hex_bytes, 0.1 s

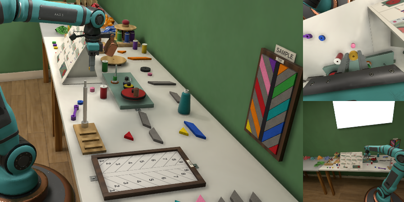R -220 574 1598, 0 100 -1, -26 1 97, 25. Base. Camera 690, 3 41 91, 100 -8 0

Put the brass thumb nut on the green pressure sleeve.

7A07F67FB7F87F863CFC8800800800
